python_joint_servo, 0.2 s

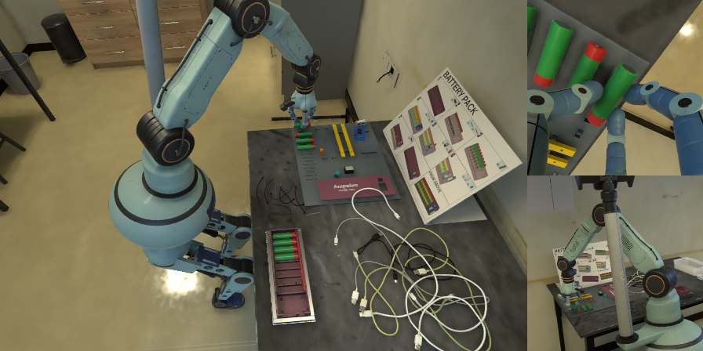R joints -34 30 104 -10 38 -49, 383 279 47, 0 0 -100, 0 100 0, 21, tips 0 -21 146, 14 9 145, -14 9 145. Torso joints 185. Base. Camera 213 -659 880, 1 64 -77, 100 -6 -5
arm.servo_j([-0.596, 0.520, 1.808, -0.166, 0.669, -0.851])
arm.gripper.move(0.021)
arm.move_thumb(0.000, -0.021, 0.146)
arm.move_index(0.014, 0.009, 0.145)
arm.move_middle(-0.014, 0.009, 0.145)
torso.move(0.185)
base.move(0.000, 0.000, 0.000)

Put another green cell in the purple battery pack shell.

arm.servo_j([-0.561, 0.418, 1.876, -0.149, 0.690, -0.903])
arm.gripper.move(0.006)
arm.move_thumb(0.000, -0.017, 0.145)
arm.move_index(0.011, 0.006, 0.144)
arm.move_middle(-0.012, 0.007, 0.144)
